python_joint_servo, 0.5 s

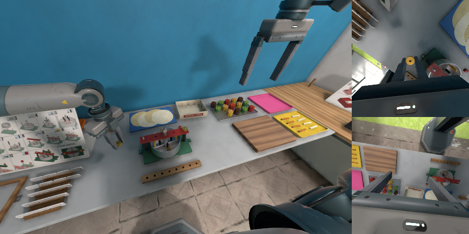R joints -6 129 23 108 -49 90 -152, 442 -427 419, 0 0 -100, 0 100 0, 128. L joints 102 36 -100 119 -83 83 132, 513 139 152, 0 0 -100, 77 -64 0, 29. Torso joints 701. Base. Camera 135 -24 597, 72 -21 -67, -28 -96 0
right.servo_j([-0.104, 2.255, 0.401, 1.879, -0.849, 1.574, -2.652])
right.gripper.move(0.128)
left.servo_j([1.781, 0.627, -1.747, 2.073, -1.447, 1.447, 2.299])
left.gripper.move(0.029)
torso.move(0.701)
base.move(0.000, 0.000, 0.000)

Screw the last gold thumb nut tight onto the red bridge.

right.servo_j([-0.104, 2.255, 0.401, 1.879, -0.848, 1.574, -2.651])
left.servo_j([1.767, 0.440, -1.708, 1.989, -1.430, 1.448, 2.319])
left.gripper.move(0.000)
